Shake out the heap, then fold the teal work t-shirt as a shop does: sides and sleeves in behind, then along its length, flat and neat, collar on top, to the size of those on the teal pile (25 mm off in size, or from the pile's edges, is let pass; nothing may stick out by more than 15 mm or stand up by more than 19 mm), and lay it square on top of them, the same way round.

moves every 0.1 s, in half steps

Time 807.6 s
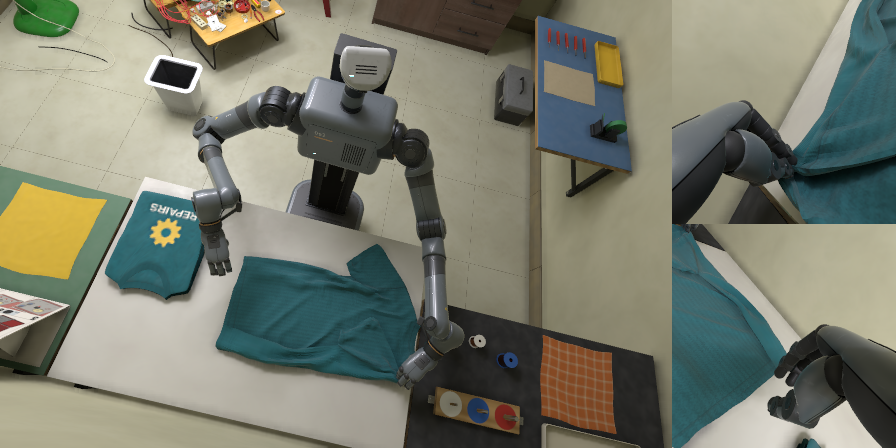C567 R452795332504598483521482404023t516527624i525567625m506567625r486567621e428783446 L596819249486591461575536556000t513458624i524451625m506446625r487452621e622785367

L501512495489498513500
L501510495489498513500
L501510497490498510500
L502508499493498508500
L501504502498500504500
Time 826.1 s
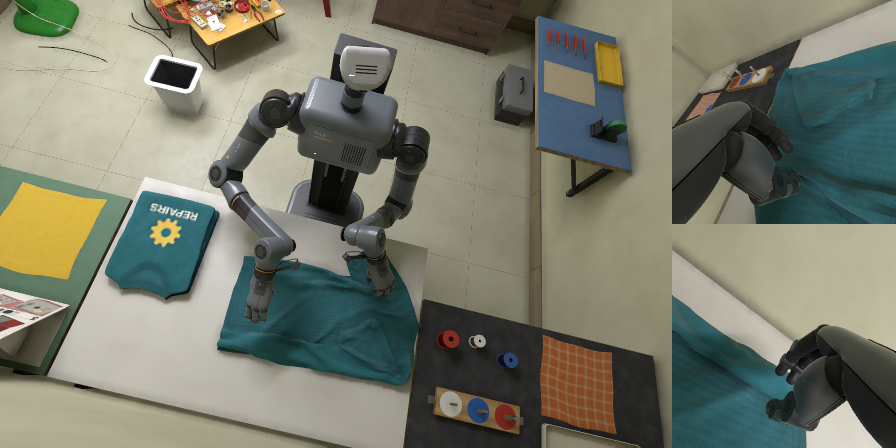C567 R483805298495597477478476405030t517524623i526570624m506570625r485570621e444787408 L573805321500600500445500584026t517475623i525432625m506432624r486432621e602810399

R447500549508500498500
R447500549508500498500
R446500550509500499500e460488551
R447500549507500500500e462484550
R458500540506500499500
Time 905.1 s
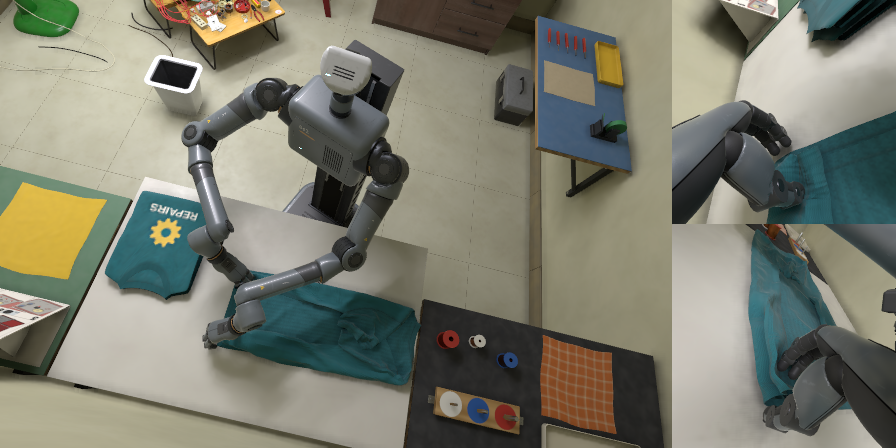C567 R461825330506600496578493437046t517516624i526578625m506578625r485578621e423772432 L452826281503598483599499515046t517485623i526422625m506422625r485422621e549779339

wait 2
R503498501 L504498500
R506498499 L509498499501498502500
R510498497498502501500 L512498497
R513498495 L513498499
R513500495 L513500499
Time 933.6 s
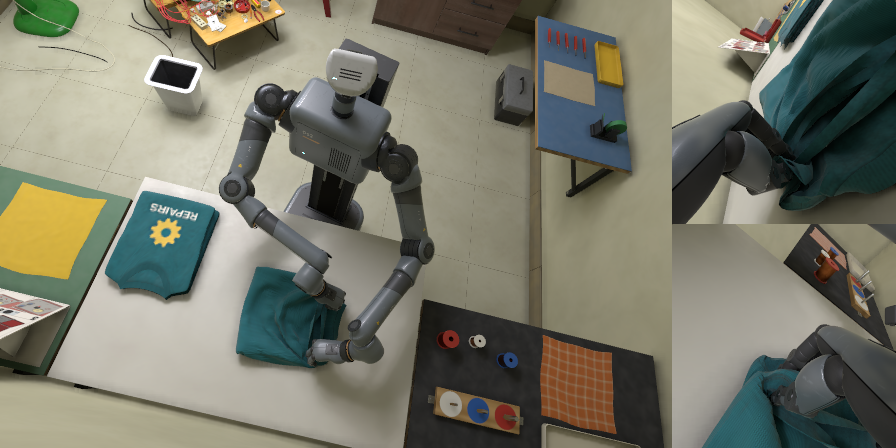C567 R539825313493600502594507467001t515537624i524554625m506554626r487548621e460766383 L527825266478595478597519484000t511461623i524451624m506445628r487452621e606780345

hold
hold
R499506498
hold
hold
hold
hold
R500506500
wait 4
R503506498 L505508497
R511506496 L511508496
R520506495 L522510494
R531506494 L533510493
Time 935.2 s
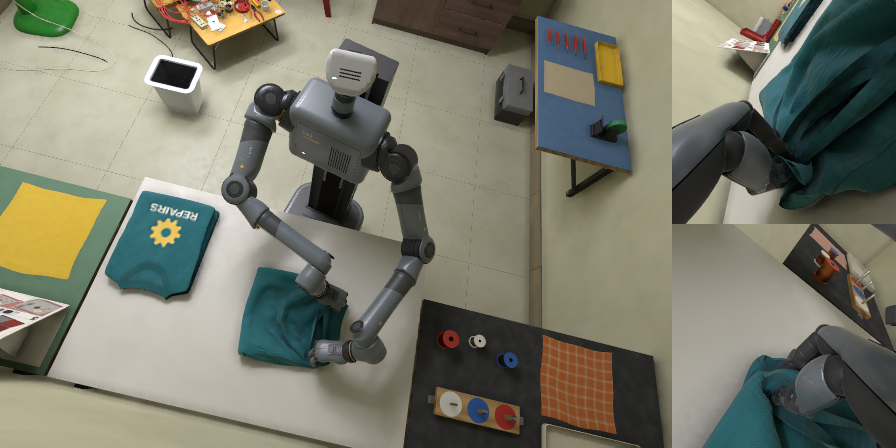C567 R542826312493600502594507467001t515537624i524554625m506554626r487548621e462766382 L530825265478595478597519484000t511461623i524452624m506445628r487452621e607780345

R536508491 L538510490
R538508490 L540512489
R536508491 L540512489
R536508491 L540512489
R539508491 L540514489
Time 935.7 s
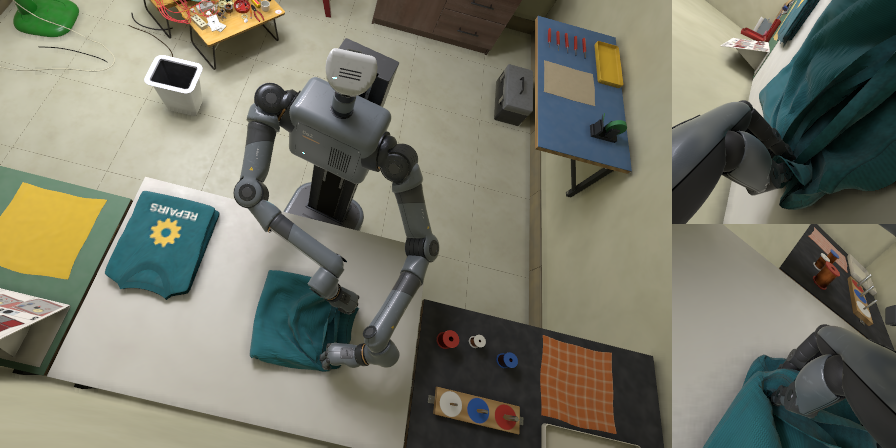C567 R551826310493600502594507467001t515537624i524554625m506554626r487548621e471765379 L540825263478595478597519484000t511461623i524452624m506445628r487452621e610779346

R539508491 L540514489
R534508492 L538514490
R526508492 L530514492
R518508495 L519514494
L511514496
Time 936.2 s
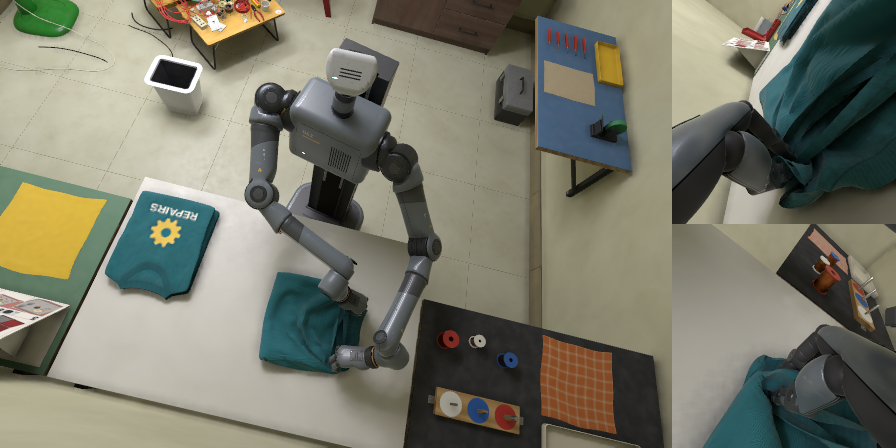C567 R558826308493600502594507467001t515537624i524554625m506554626r487548621e479764378 L546825261477595478597519484000t511461623i524452624m506445628r487452621e612778346

hold
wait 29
L501514497 B500500501
R496508498 L496514498 B500500504
R494508497 L494514497501502497500 B500500508
R491508496500502500500 L492514498 B500500513
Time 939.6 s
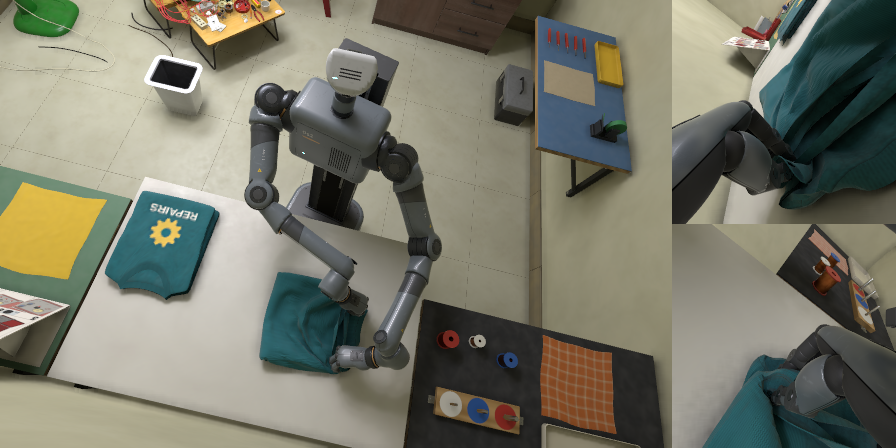C567 R559826308493600502594507468001t515537624i524554625m506554626r487548621e479764378 L547825261478595478597519485000t511461623i524452624m506445628r487452621e612778346

R489508497500504500500 L487514498503504498500 B500500516
R485508497502504499500 L480514498 B500500519
R476510495503504501500 L471514498502506499500 B500500520
R471508494501506502500 L464514498502508499500 B500500521
R466508494500508500500 L459514496502508499500 B500500521
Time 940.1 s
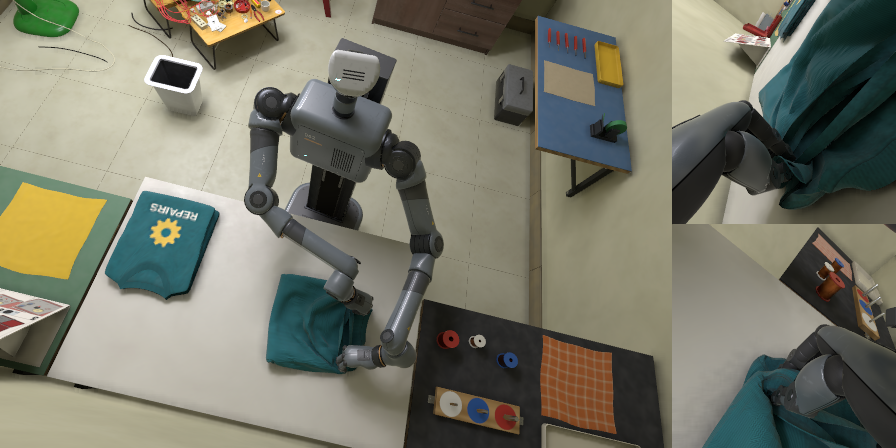C567 R563826309493600502595507471001t515537624i524554625m506554626r487548621e479765374 L552825262478595477597519487000t511461623i524452624m506445628r487452621e614778349

R464508493502508499500 L454514496503508498500 B500500521
R464508493503508501500 L451514496503508498500 B500500520
R464510493501508502500 L454514496502508499500 B500500518
R466508494500508500500 L457514497502508499500 B500500516
R466508494502508499500 L459514496502506499500 B500500513
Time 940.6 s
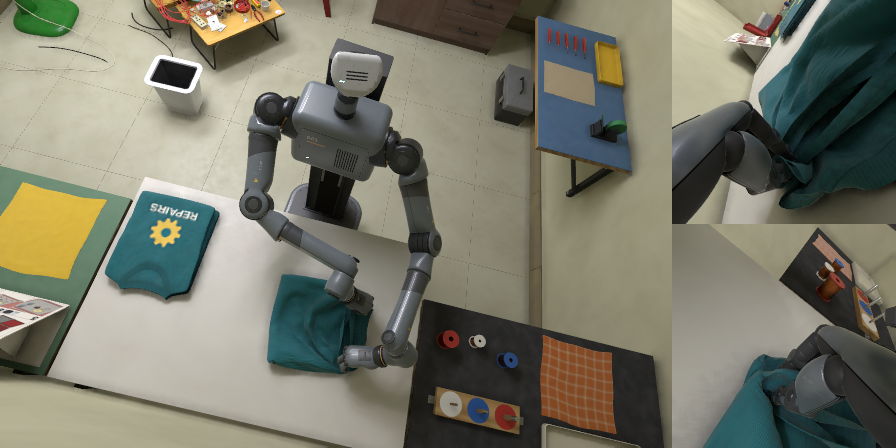C567 R563826309493600501595507471001t515537624i524554625m506554626r487548621e475766370 L553825262478595477597519487000t511461623i524452624m506445628r487452621e612777349

R469508495503506501500 L463514496502506499500 B500500509
R474508494501504502500 L467514498502506499500 B500500505
R476510495501504502500 L469512499
R479508496500504500500 L474512499502504499500
R482508497500504500500 L478512499
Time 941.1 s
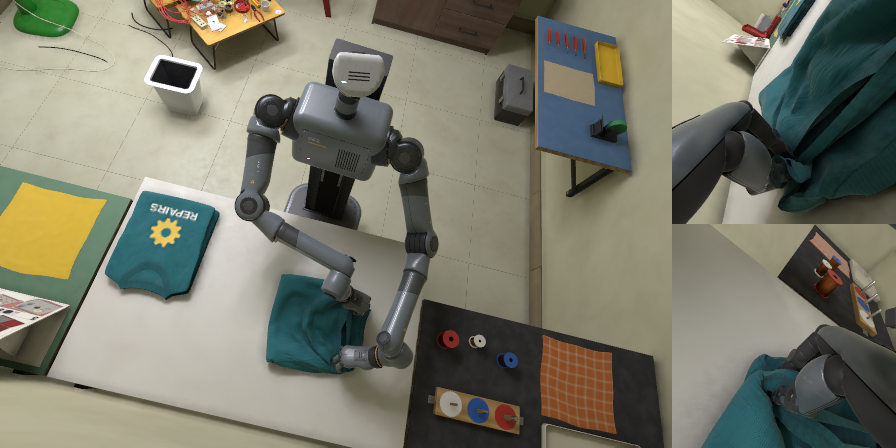C567 R560826309493600502595507469001t515537624i524555625m506554626r487548621e471767370 L549826261478595477597519486000t511461623i524452624m506445628r487452621e608776348

R488508495 L486512499
L493512500503502501500
hold
hold
R499502498500500500500 L499502498500500500500
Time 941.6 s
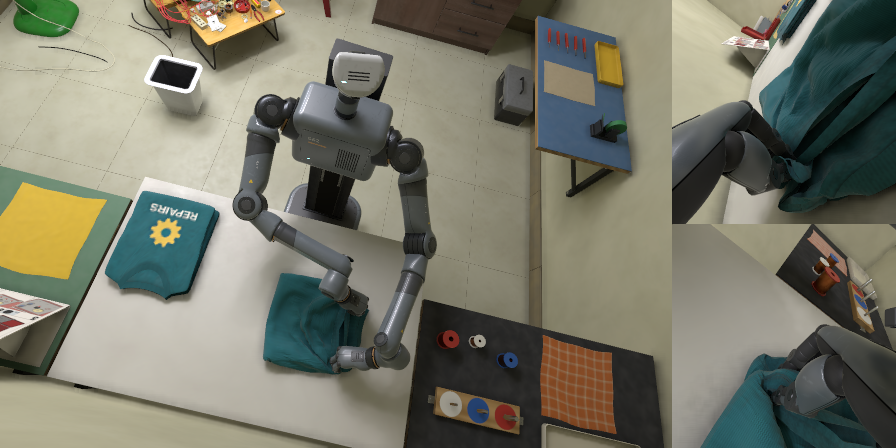C567 R559826308493600502594507467001t515537624i524555625m506554626r487548621e470767370 L547825261478595478597519485000t511461623i524452624m506445628r487452621e607776348

hold
R498504497 L499506498
hold
hold
R499504498 L499506498
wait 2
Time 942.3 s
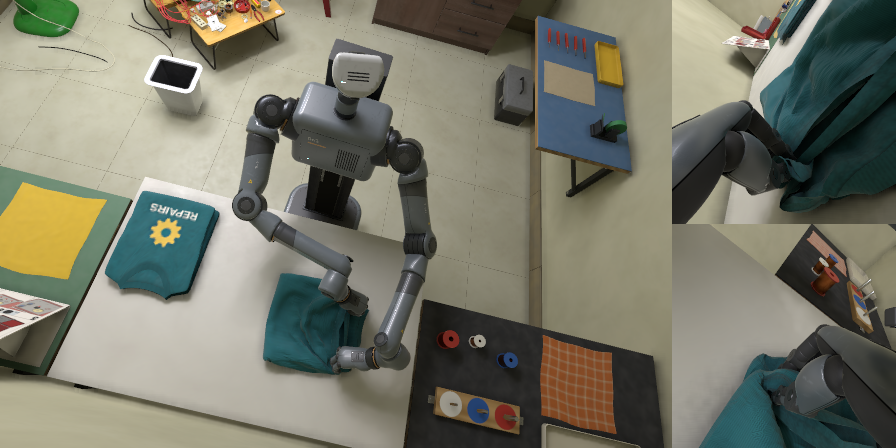C567 R559825308494600501594506467001t515537624i524554625m506554626r487548621e470767370 L547825261478595477597519485000t511461623i524452624m506445628r487452621e607776348

R503504498 L502506499
R511504496 L511506498502500499500
R520504495 L520506495501500497500
R531506494 L531508494501498497500
R537506492 L537510492501498497500
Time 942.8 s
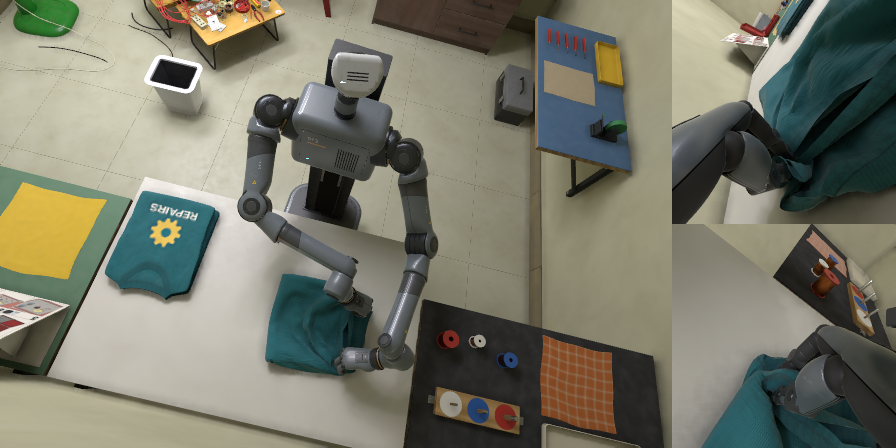C567 R563826307494600501594507467001t515537624i524554625m506554626r487548621e474767370 L551825260480595477597517486000t511461623i524452624m506445628r487452621e608776348

R541506490 L541510490501498497500
R541506490 L541510490500498496500
R539506491 L541510490
R539506491 L542510492500498496500
R539506491 L540512493501498495500
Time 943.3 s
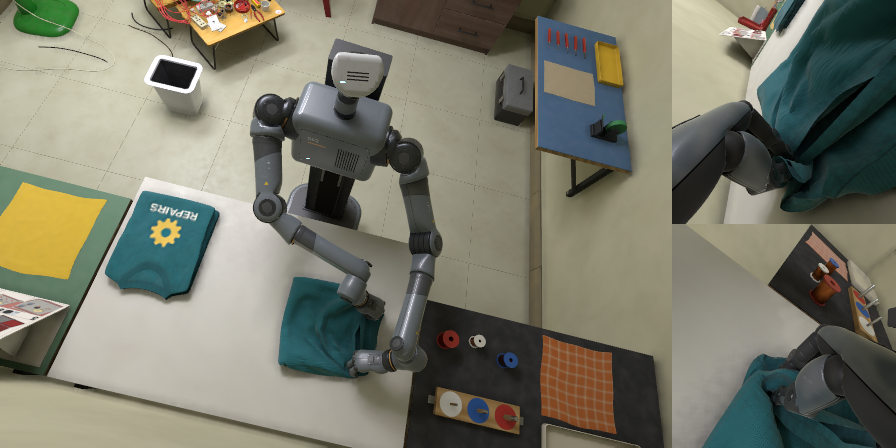C567 R574826305494600502594507467001t515537624i524554625m506554626r487548621e486765368 L562825258483595475598514487000t511461623i524452624m506445628r487452621e611774348

R539506491 L540512493
R539508491 L541510490502498496500
R541508490 L541510490501498495500
R540506489 L541512490500498496500
R536508491 L537512492501498497500
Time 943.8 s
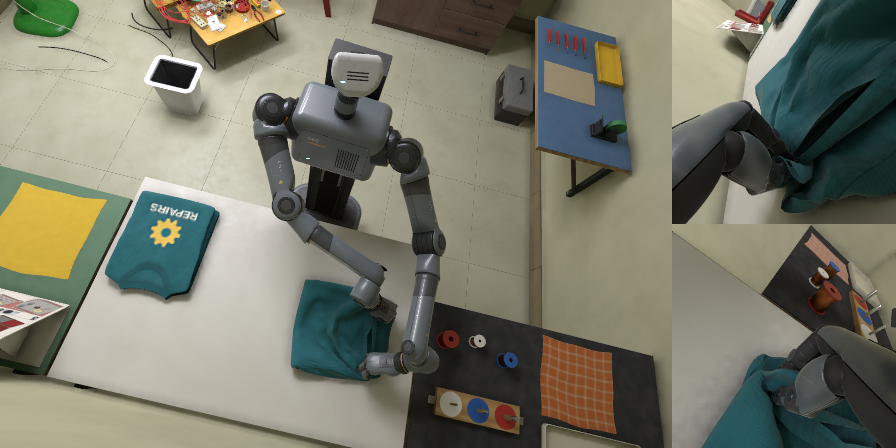C567 R584826303493600501594507467001t515537624i524554625m506554626r487548621e500762369 L572825256486596475599511489000t511461623i524452624m506445628r487452621e613772348

R528508493 L529512495
R519506496 L521512497502500496500
hold
R503508498
hold
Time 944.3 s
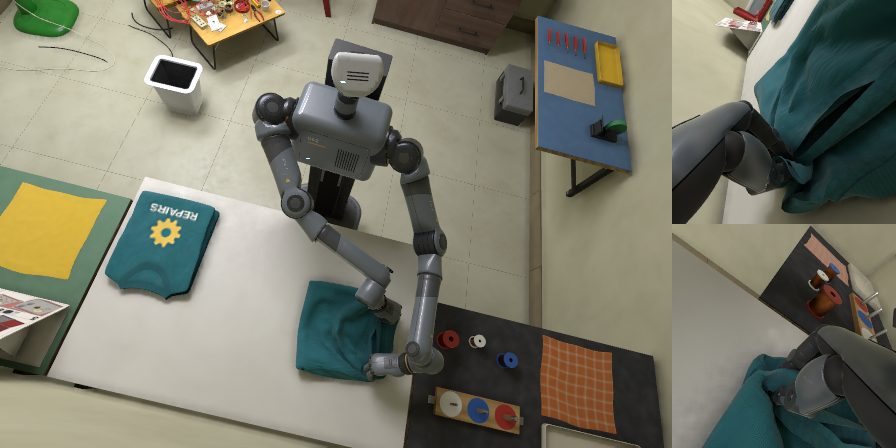C567 R587826302494600501594506467001t515537624i524554625m506554626r487548621e507761371 L575825255488596475599510489000t511461623i524452624m506445628r487452621e614771347

hold
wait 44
R500506500 L503510498
R494496501e479496491 L497500499501500502500
R485484502502502499500e457488481 L489490502502500503500
R474470503e439476475 L480474505501502506500
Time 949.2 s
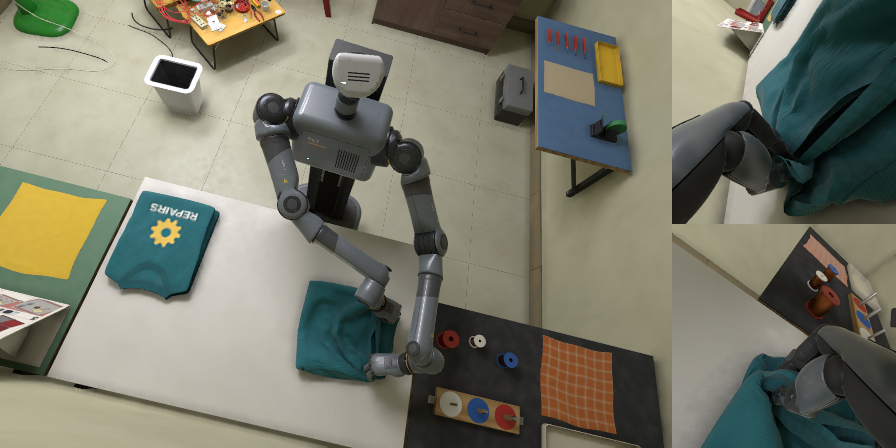C567 R586824302494600501594506467001t515537624i524554625m506554626r487548621e502759369 L574824255487596476599511490000t511461623i524452624m506445628r487452621e615771348

R467458507502502499500e434460473 L470460508502502508500
R463454512502502499500e434456478 L466454508501502509500
R463454512502502499500e439470486 L466454508501502509500
R464458509501504497500e441476490 L466458508
R463460508e444482495 L465458507499500503500
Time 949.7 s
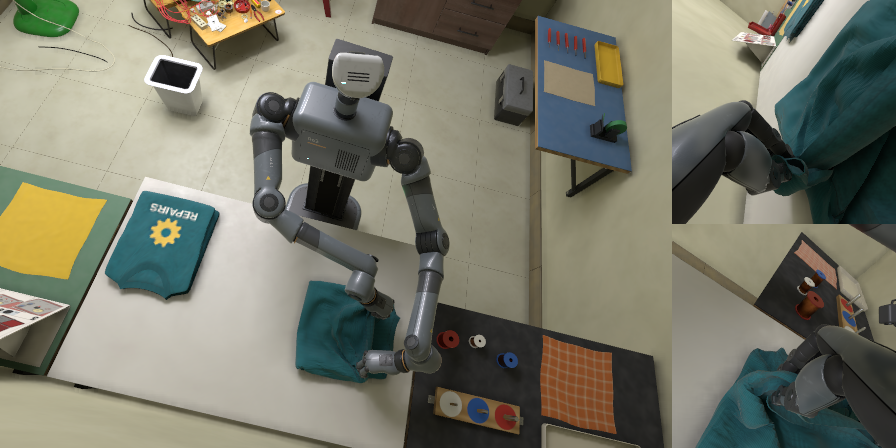C567 R576812305495600502593505464001t515537624i524554625m506554626r487548621e484750364 L565813257480595477598518488000t511461623i524452624m506445628r487452621e616771348

R461458509501502497500e448486498 L462458506499498503500
R461458509 L461458509
R459460510500502500500e452496505 L461460509501498502500
R459460510499504498500e450494506 L461460509501498502500
R459460510e451488507 L460462507501498502500
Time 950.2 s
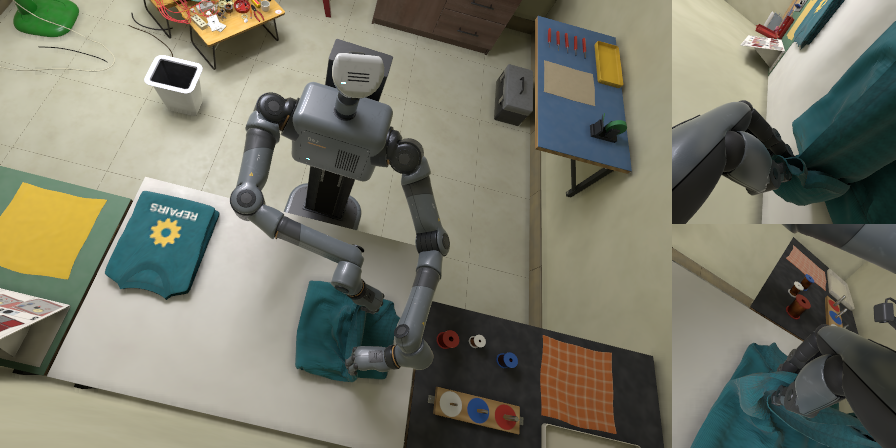C567 R566802307497600502593504462001t515537624i524554625m506554626r487548621e469748364 L556803259479595476598519490000t511461623i524452624m506445628r487452621e616770348

R459460510501502497500 L460462507499498503500
R459462510 L459460510499498503500
R459462510500504500500 L459460510499498503500
R459462510499504498500 L458462508501498502500
R458462511 L458462508501498502500
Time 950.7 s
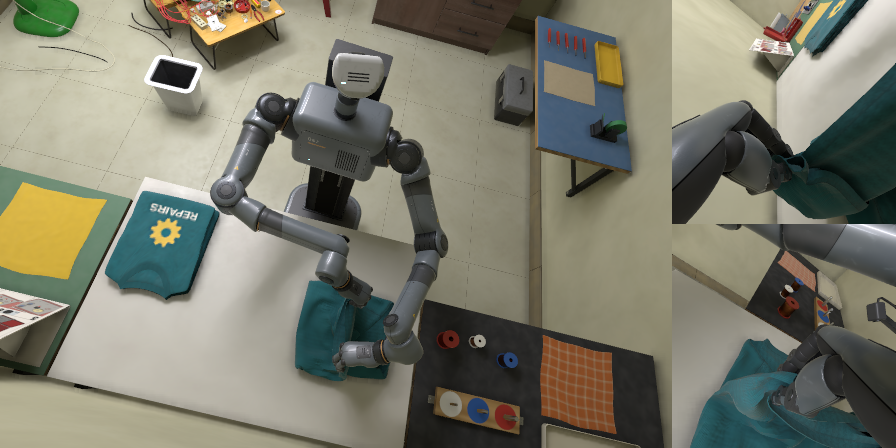C567 R555791309499600501591501460001t515537624i524554625m506554626r487548621e457744367 L545792261478594476597521492000t511461623i524452624m506445628r487452621e613769346

R458462511501502497500 L459462510501496502500
R459460510499504498500 L459462510
R459462510499506498500 L459462510498496501500
R458462511500506496500 L458462511498496501500
R458464511500506496500 L458462511500496500500
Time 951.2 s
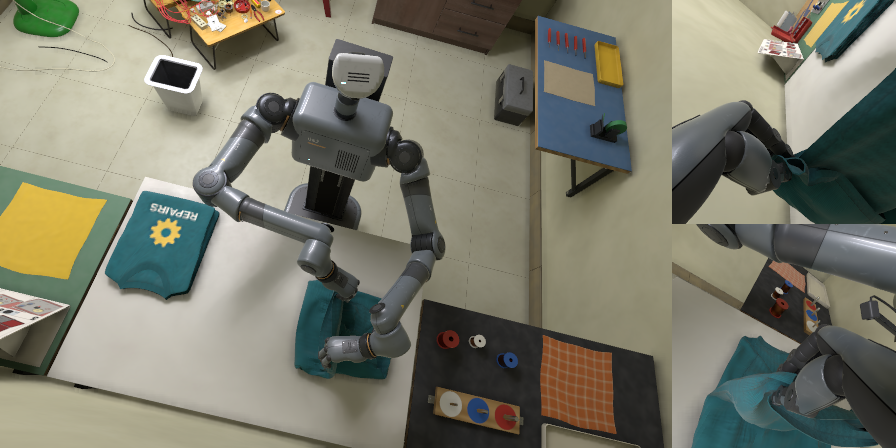C567 R542779312502600499590498456001t515537624i524554625m506554626r487548621e445741372 L532780264478594475597522496000t511461623i524452624m506445628r487452621e610767343

R458464511498506497500e459484526 L457462509500496500500
R458462511498506497500e460482527 L457462509500494500500
R458462511498506497500e466482524 L458464508
R458464511498506497500 L458464511500496500500
R458464511498506497500 L458464511500496500500
